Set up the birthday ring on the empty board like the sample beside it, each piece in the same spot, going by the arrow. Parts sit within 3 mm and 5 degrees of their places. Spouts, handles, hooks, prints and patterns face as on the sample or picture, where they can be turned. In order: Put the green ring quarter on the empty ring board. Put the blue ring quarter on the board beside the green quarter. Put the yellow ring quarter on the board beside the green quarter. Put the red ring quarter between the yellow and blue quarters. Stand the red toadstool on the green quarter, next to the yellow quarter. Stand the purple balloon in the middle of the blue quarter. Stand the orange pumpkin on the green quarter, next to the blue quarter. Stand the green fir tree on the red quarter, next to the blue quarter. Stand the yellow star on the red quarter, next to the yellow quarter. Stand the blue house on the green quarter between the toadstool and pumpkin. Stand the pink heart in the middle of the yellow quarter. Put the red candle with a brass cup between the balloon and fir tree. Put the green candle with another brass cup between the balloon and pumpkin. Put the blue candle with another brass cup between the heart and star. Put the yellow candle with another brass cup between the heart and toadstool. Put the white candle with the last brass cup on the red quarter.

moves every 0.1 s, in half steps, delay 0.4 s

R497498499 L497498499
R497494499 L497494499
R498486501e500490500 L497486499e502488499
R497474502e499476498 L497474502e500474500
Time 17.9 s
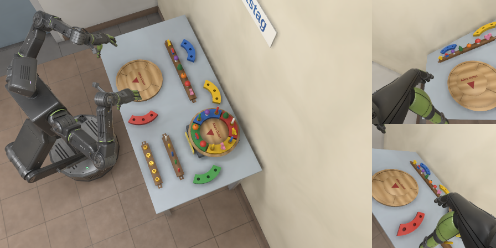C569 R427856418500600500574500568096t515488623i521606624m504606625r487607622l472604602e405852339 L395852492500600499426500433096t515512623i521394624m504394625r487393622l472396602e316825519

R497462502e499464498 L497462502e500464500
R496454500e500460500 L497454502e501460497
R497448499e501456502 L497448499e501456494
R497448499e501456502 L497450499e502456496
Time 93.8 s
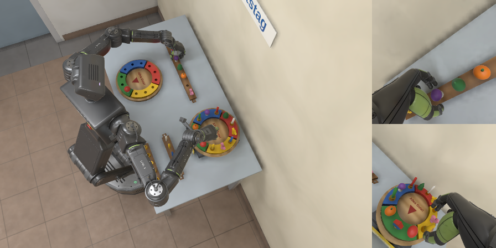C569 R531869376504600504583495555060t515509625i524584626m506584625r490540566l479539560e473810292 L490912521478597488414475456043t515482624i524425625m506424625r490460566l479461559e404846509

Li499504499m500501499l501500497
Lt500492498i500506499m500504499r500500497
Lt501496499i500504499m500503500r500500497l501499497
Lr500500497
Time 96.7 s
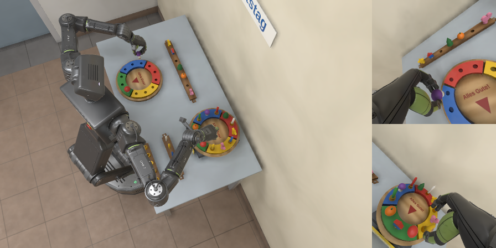C569 R531869376504600504583495555060t515509625i524584626m506584625r490540566l479539560e473810292 L431889514479597488416476452023t515473624i524435625m506435625r490457556l478458551e346832520

L493530500r500501501
L497524499
L499518498
hold
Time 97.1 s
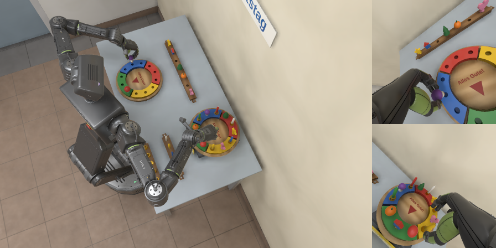C569 R531869376504600504583495555060t515509625i524584626m506584625r490540566l479539560e474810292 L420897512479597487416475452024t515473624i524434626m506434626r490457557l478459552e334833517

L498502501
hold
hold
hold
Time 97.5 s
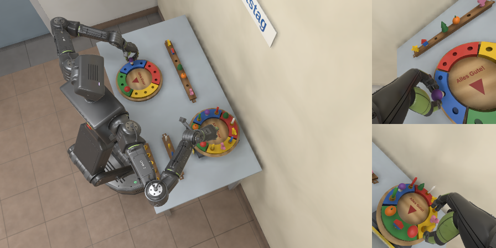C569 R531869376504600504583495555060t515509625i524584626m506584625r490540566l479539560e474810292 L419902512478597487416475452024t515473625i524435626m506434625r490458558l478459552e334834516

L501500502497500502500
L502504503492500503500e512496504
L502508503
L500510500
L499510498
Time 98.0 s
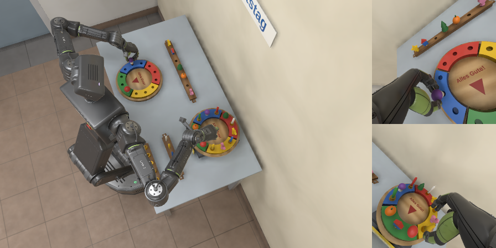C569 R531869376504600504583495555060t515509625i524584626m506584625r490540566l479539560e474810292 L419903512478597487416474452024t515473625i524435626m506434625r490458558l478459552e334834516

L499508498
L498510501
L498510501
L499510498
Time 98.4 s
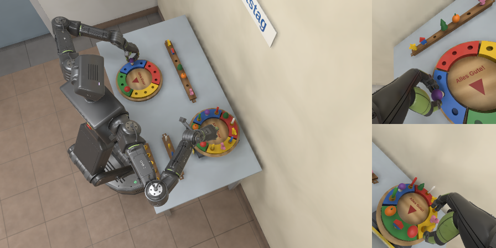C569 R531869376504600504583495555060t515509625i524584626m506584625r490540566l479539560e474810292 L420905513477596484416472453024t515473625i524435626m506434625r490458558l478459552e336834517

L499508498
L498504501
hold
Lt502493499r500500501l500500501
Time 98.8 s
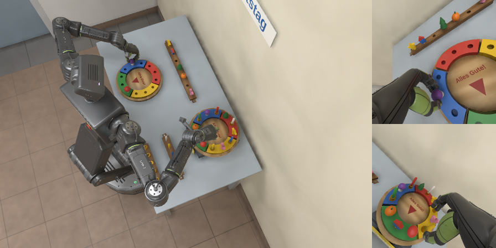C569 R531869376504600504583495555060t515509625i524584626m506584625r490540566l479539560e474810292 L420907513477596484416472453024t515473625i524435626m506434625r490458558l478459552e336835517

hold
Lt501495499i499503499m500501500
Lt500498500i500501500r500500499
L500498500t499501500i500499500m500499500r500500499l500500499
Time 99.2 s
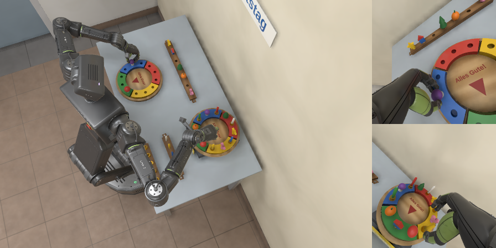C569 R531869376504600504583495555060t515509625i524584626m506584625r490540566l479539560e474810292 L420908513477596484416472453024t515473625i524435626m506434625r490458558l478459552e336835517

L500494500t499503500i500497500m500497500
L499492498t499505500i500495500m500494500
L497486499t500510499i500489499m500489500r500500502l501501502
L498478501t500507499i500491499m500492500l501502503
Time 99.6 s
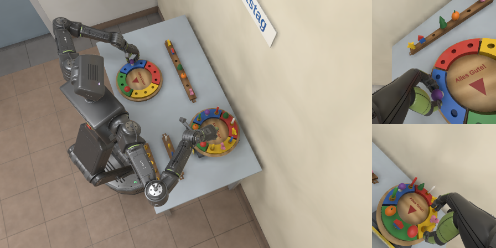C569 R531869376504600504583495555060t515509625i524584626m506584625r490540566l479539560e474810292 L420908513477596484416472453025t516474625i524434626m506434625r490458558l478459553e336835517

L500470500i500495500r500501506l501501505
L501462497t500501500
L507446496500504500500r500501505l500500503
L520438495502508496500r500501503
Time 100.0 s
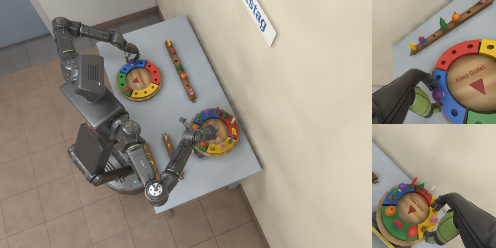C569 R531869376504600504583495555060t515509625i524584626m506584625r490540566l479539560e474810292 L420906513477596484416472453040t515481625i524427626m506426625r490458559l478460553e336835517

L553440486506520491500r500500502l500500502
L584446476508534486500r500500501
L605464472507542481500e575504522
L617480468507546477500e583504519
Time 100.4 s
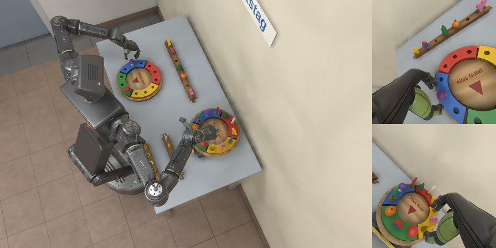C569 R531869376504600504583495555060t515509625i524584626m506584625r490540566l479539560e474810292 L421896512477596485415473454045t515483624i524424626m506423625r490459564l479461558e335833517

L618492467504548476500
L619500469504548476500
L618506470501546476500
L616508471499546475500
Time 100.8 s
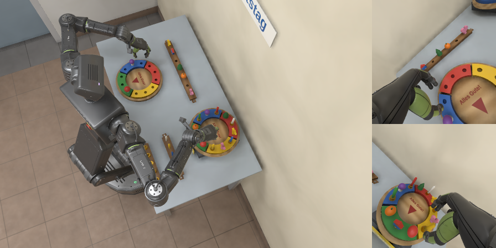C569 R531869376504600504583495555060t515509625i524584626m506584625r490540566l479539560e474810292 L441887507486599495404485477045t515483624i524424626m506423625r490460566l478461559e346833520

L615514473498546473500
L615524473496546474500
L609536475492544476500
L601552477492540479500
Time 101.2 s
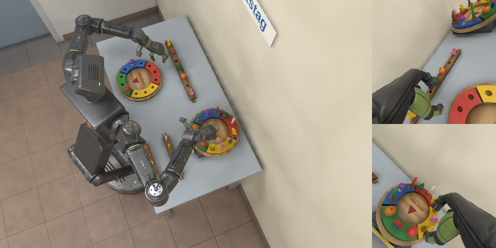C569 R531869376504600504583495555060t515509625i524584626m506584625r490540566l479539560e474810292 L467887500502600498401502512045t515483624i524424626m506423625r490460566l478461559e366836522

L570566485495526484500
L539576490496516490500
L512570497499508494500
L498556501
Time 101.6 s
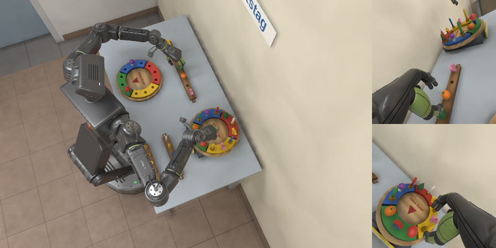C569 R531869376504600504583495555060t515509625i524584626m506584625r490540566l479539560e473810292 L493893493517598490412520544045t515483624i524424626m506423625r490460566l478461559e387846517

L497542502e507516489
L497532499
L498524501
L496518500
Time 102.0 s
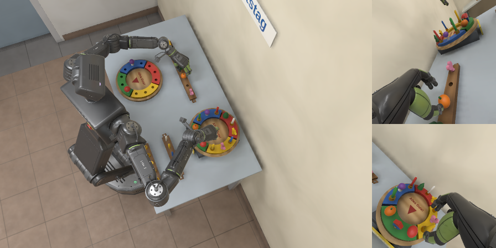C569 R531869375504600504583495555060t515509625i524584626m506584625r490540566l479539560e473810292 L501908491522597486419526553045t515483624i524424626m506423625r490460566l478461559e399857507

L497508499
hold
hold
hold
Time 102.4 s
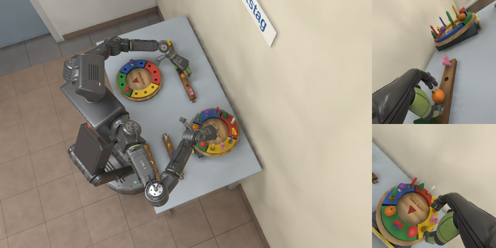C569 R531869375504600504583495555060t515509625i524584626m506584625r490540566l479539560e473810292 L501915492522597486419526553045t515483624i524424626m506423625r490460566l478461559e399861505

L496496500t500489500i500506499m500511500
L494496501500498500500
Li500506500m500506500
Lt500499500i500504500m500501500
Lt500502500i500504501
Lt500499500i499501500
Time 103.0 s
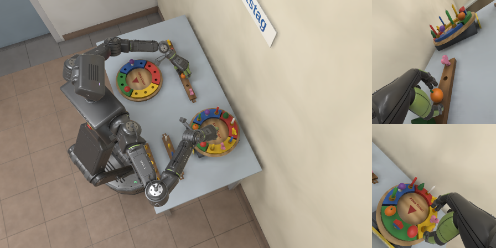C569 R531869375504600504583495555060t515509625i524584626m506584625r490540566l479539560e473810292 L501916491522597486419526553041t515481624i524425626m506425625r490460566l478461559e399861505

Lt501493499i499501500m500503499r500500499l500500499
Lt501491498i499501499m500503499r500500497l501500497
Li500503499m500504499
L497496499t500494499i500504499m500505499r500500497
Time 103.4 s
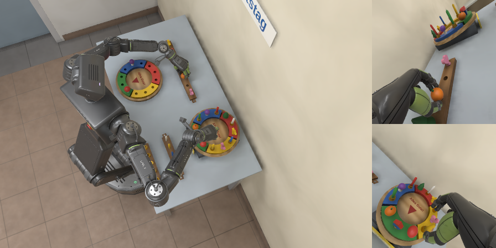C569 R531869376504600504583495555060t515509625i524584626m506584625r490540566l479539560e473810292 L501916492522597486418526552030t515476625i524431626m506431626r490460566l478461559e399861505

L497488499r500500497l500500498
L497478499l500500498
L498468501t500493499r500500497l500500498
L496458500t500492498r500499498l500499498
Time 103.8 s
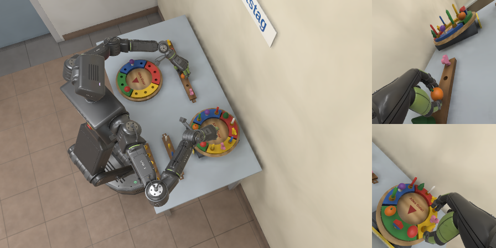C569 R531869376504600504583495555060t515509625i524584626m506584625r490540566l479539560e473810292 L501916492522597486418526552027t516473624i524430626m506432625r490460564l479461557e399861505

L484446501r500499498
L466438498498500501500
L433436499r499499498l500499499e434466541
L402444497e405466545
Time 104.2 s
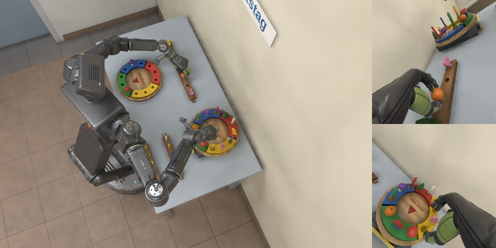C569 R531869376504600504583495555060t515509625i524584626m506584625r490540566l479539560e473810292 L501912492522597487419526552027t515474625i524431625m506433626r490460561l479461555e398860506

L381458498499498498500t500492498i499504499m500505498l500499499e387472537
L371470497t500491498r500499499
L370482496r500499498l500500499
L368486495498498501500l500500499
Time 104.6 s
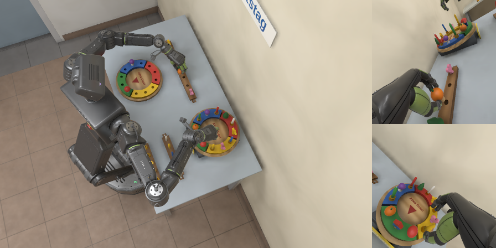C569 R531869375504600504583495555060t515509625i524584626m506584625r490540566l479539560e473810292 L493900491522597486418526552027t515474624i524431625m506432626r490459559l478459553e389853513

L368490495r500499499
L370492496
L369494497498500501500
L369496497
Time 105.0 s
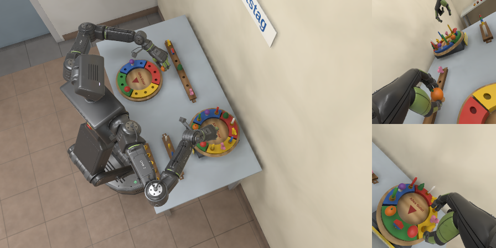C569 R531869376504600504583495555060t515509625i524584626m506584625r490540566l479539560e473810292 L467893491523596487418527551027t515474624i524432625m506433625r490458557l478459552e363848519

L369504497500498500500
L373510496
L390522497
L412532498499500503500
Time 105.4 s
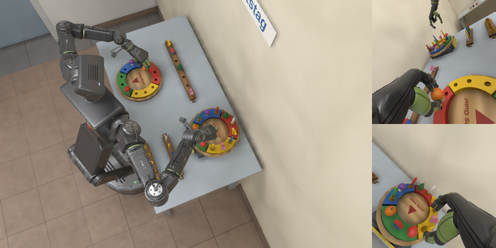C569 R531869376504600504583495555060t515509625i524584626m506584625r490540566l479539560e474810292 L439891491523596487417526550027t515474624i524432625m506433625r490457556l478459551e335840516

L439540500
L462542500
L482540502500500500500
L492532503
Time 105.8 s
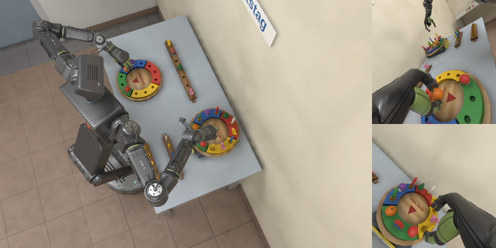C569 R531869375504600504583495555060t515509625i524584626m506584625r490540566l479539560e474810292 L412893490523596488417526549027t515474624i524432625m506433625r490457556l478459551e314825505

L498524501
L500518500
L499510498
hold
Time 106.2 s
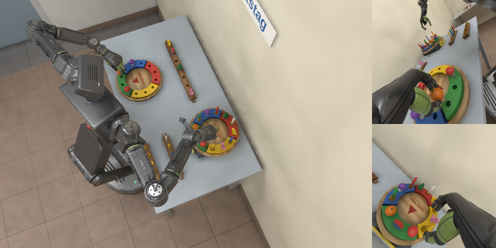C569 R531869375504600504583495555060t515509625i524584626m506584625r490540566l479539560e474810292 L403902490523597488417526549027t515474624i524432625m506433625r490457556l478459551e311822502

hold
hold
hold
L501498502
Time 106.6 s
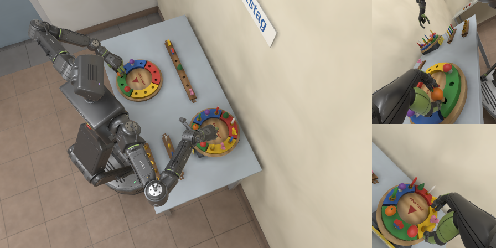C569 R531869376504600504583495555060t515509625i524584626m506584625r490540566l479539560e474810292 L402907490523597488417526549027t515474624i524432625m506433625r490457556l478459551e312824503

hold
L503498501
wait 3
L498502501496500498500
L498504504493500493500
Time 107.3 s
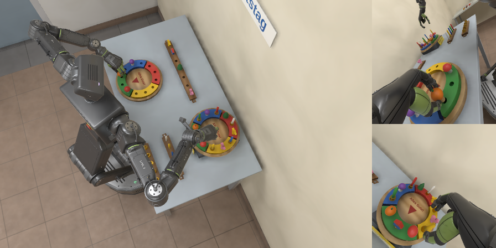C569 R531869375504600504583495555060t515509625i524584626m506584625r490540566l479539560e474810292 L403907490522597488416526549027t515474624i524432625m506433625r490457556l478459551e312824503

L498506504495500491500
L499508503497500495500
L501510502
L500510500
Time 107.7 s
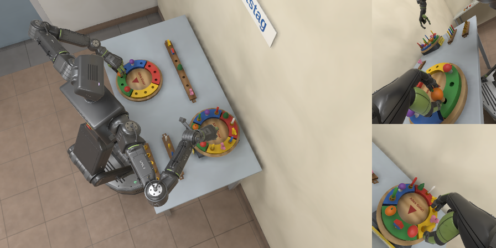C569 R531869375504600504583495555060t515509625i524584626m506584625r490540566l479539560e474810292 L403907490524596486417528548027t515474624i524432625m506433625r490457556l478459551e312824503

L500510500
L500510500
L500510500
L498510501
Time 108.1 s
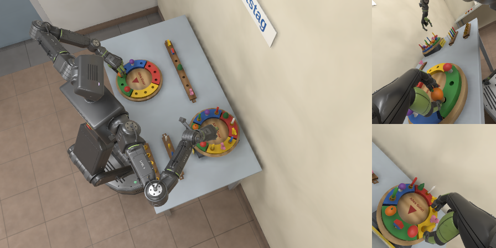C569 R531869376504600504583495555060t515509625i524584626m506584625r490540566l479539560e474810292 L403909491527595484418531548027t515474624i524432625m506433625r490457556l478459551e313825504

L498510501
L500508500
hold
hold
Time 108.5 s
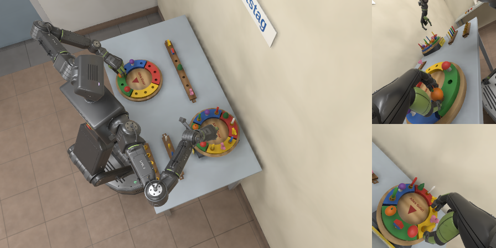C569 R531869375504600504583495555060t515509625i524584626m506584625r490540566l479539560e474810292 L403911491527595484418531548027t515474624i524432625m506433625r490457556l478459551e314827504

Lt501493499i500503500m500504499
L500498500t500498500i500501500m500501500
L500496500t500501500i500499500m500499500
L500494500t500503500i500497500m500497500
L500486500t500505500i500495500m500495500
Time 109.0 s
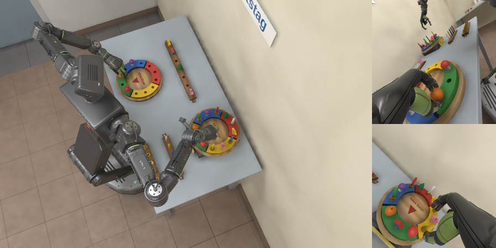C569 R531869375504600504583495555060t515509625i524584626m506584625r490540566l479539560e474810292 L403913491527595484418531548027t515474624i524432625m506433625r490457556l478459551e314827505

L500478500t500508500i500492500m500492500r500502503l500501501
L500470500t500506500i500495500r500501503l501502505
L500462500r500502507l501501504
L503446501m500499500r500500504
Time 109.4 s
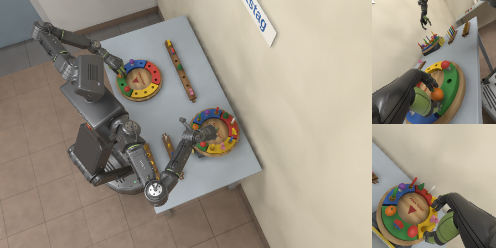C569 R531869376504600504583495555060t515509625i524584626m506584625r490540566l479539560e474810292 L403912491527595484418531548031t515476624i524429625m506430626r490457556l478459551e314827505

L511434503500498500500r500500504l500500502
L542428507502494503500r500500502
L576430512501488506500r500500502l500500502
L600446518503484508500r500500502
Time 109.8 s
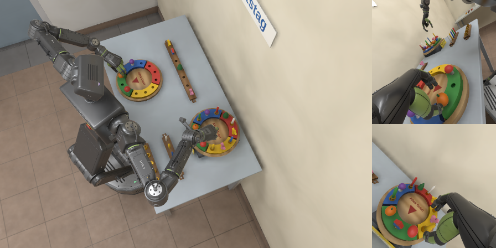C569 R531869376504600504583495555060t515509625i524584626m506584625r490540566l479539560e474810292 L403904491527595484418531548044t515482624i524424626m506423626r490459561l478460555e312824503

L614464521503482508500r500500502l500500502e568568552
L621478524504482510500
L626486525505480509500r500501501
L627494523504480510500l501501501
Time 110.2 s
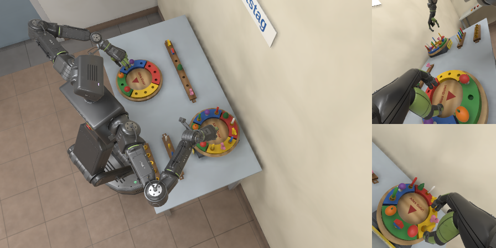C569 R531869375504600504583495555060t515509625i524584626m506584625r490540566l479539560e474810292 L414890492525596487414528543044t515483624i524424626m506423626r490459564l478460557e312822503

L627496523504480510500
L624500522504480510500
L624502522504480510500e633516517
L621508521504480510500
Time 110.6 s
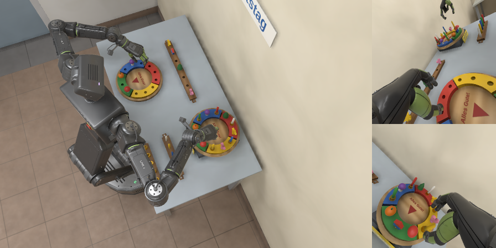C569 R531869376504600504583495555060t515509625i524584626m506584625r490540566l479539560e474810292 L441885497520598493408521532044t515483624i524424626m506423626r490459566l478460559e331837514

L620514522504480510500
L614534521502482511500
L606550519501484509500
L572570514501488506500
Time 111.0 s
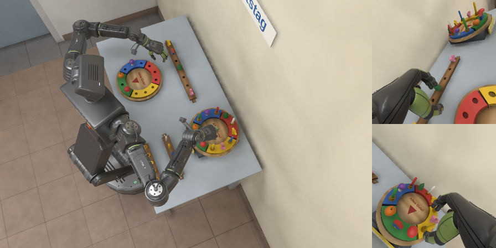C569 R531869376504600504583495555060t515509625i524584626m506584625r490540566l479539560e474810292 L469885502513599497403514519044t515483624i524424626m506423626r490460566l479461560e360845520

L531580509
L506578506
L495564503
L496548500
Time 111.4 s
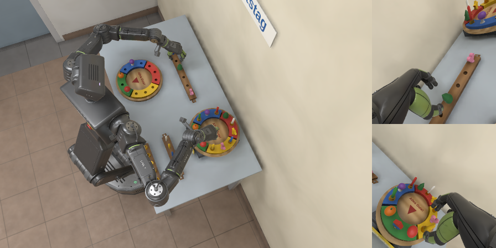C569 R531869375504600504583495555060t515509625i524584626m506584625r490540566l479539560e473810292 L493893505506600499400506507044t515483624i524424626m506423626r490460566l479461560e388847516

L497536499500498500500
L497526499
L496520500
L496510500e500498500
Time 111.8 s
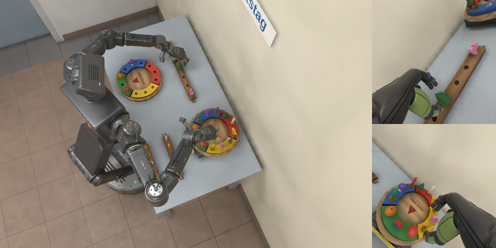C569 R531869376504600504583495555060t515509625i524584626m506584625r490540566l479539560e473810292 L495908506505600499400505505044t515483624i524424626m506423626r490460566l479461560e393854512

hold
hold
hold
hold
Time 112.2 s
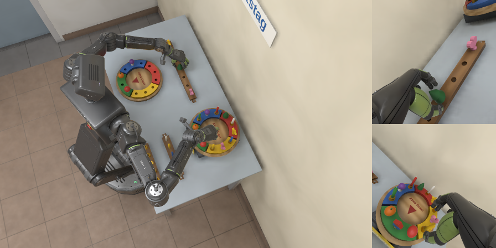C569 R531869375504600504583495555060t515509625i524584626m506584625r490540566l479539560e473810292 L495914506505600499400505504044t515483624i524424626m506423626r490460566l479461560e394857510

hold
L496498500
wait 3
L496496498t500489500i500511500m500511500
L496494498501502497500t500488500i500513500m500513500
L497496499t500488500i500513500m500513500
Lt500496500
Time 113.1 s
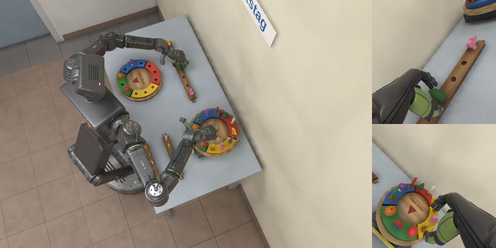C569 R531869376504600504583495555060t515509625i524584626m506584625r490540566l479539560e473810292 L495914506505600499400505504044t515483624i524424626m506423626r490460566l479461560e393856510

Lt500496500i500504500m500504500
Lt500498499i499502499m500502499
Lt501493498i499503499m500503498r500500498l500499498
Lt501491497i499504498m500504497r500500497l501500497
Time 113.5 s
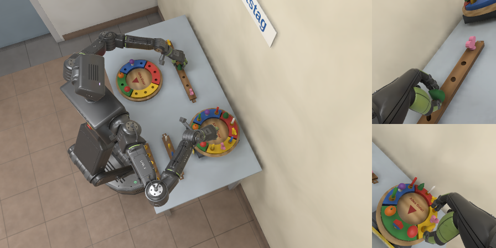C569 R531869376504600504583495555060t515509625i524584626m506584625r490540566l479539560e473810292 L495913506506600500400506505020t515471625i524436626m506436626r490460566l479461560e393856511

Lt501490498i499505499
Lt501491498m499505499r500500497l501499497
Lt501492498r500500497l501500498
Ll500500498
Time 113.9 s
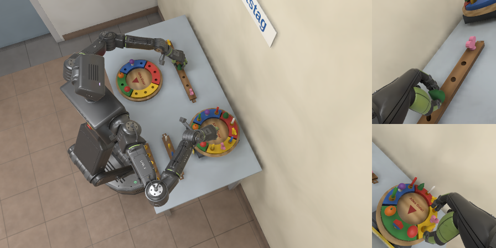C569 R531869375504600504583495555060t515509625i524584626m506584625r490540566l479539560e473810292 L495913506506600500400506505018t515471624i524438625m507437625r490460565l479461558e393856511

Lr500500497l500500498
L497496499
L497488499r500499497l500499498
L498478501
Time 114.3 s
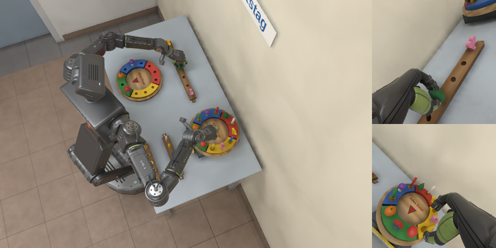C569 R531869376504600504583495555060t515509625i524584626m506584625r490540566l479539560e473810292 L495913506506600500400506505017t515470624i523438626m506438626r490460562l479460555e393856511

L497466502
L494458499t500492498r500499498l500499499
L487444498
L472434501
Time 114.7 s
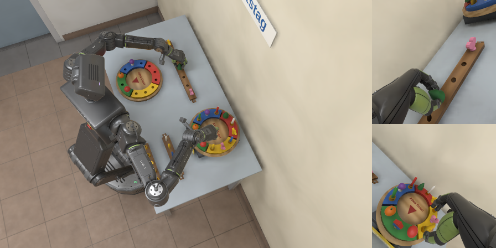C569 R531869376504600504583495555060t515509625i524584626m506584625r490540566l479539560e473810292 L495912506506600500400506505017t515470624i523438626m506438626r490460559l479460553e393856511

L444432504500498500500t499492498i500502499m500506497r499499499l500499499
L419436506
L398452507498498501500
L390470505498496501500e399476520
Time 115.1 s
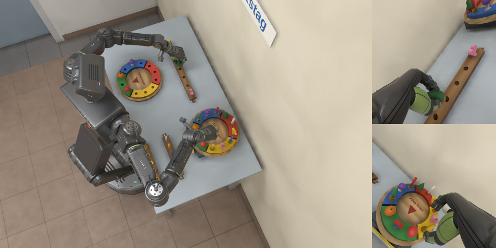C569 R531869375504600504583495555060t515509625i524584626m506584625r490540566l479539560e473810292 L494902506506600500400506505016t515470624i523441625m506437626r490458557l478459552e391853513

L387486504i501500500r500499500
L390498505499498503500
L397516505499498503500
L411530504500498500500t499493498i499502499
